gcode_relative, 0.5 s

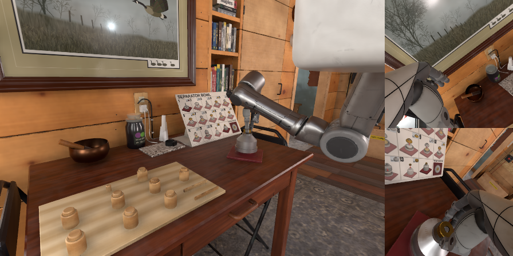R 524 -400 126, 1 1 -100, 43 -90 -1, 25, tips 15 29 134, 27 71 136, 7 70 135, -11 47 60. L 647 192 603, 0 0 -100, -100 0 0, 104, tips 9 10 133, 25 -112 135, 7 -113 135, -11 -113 131. Camera 24 315 351, 76 -60 -25, -62 -79 0

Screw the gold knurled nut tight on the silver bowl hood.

T1 G91 G1 X0.2 Y1.5 Z0.6 A0.0 B-0.1 C-21.9 S10.1
T1 M100 (thumb) -0.1 -0.3 1.0
T2 G91 G1 X0.1 Y0.5 Z-0.1
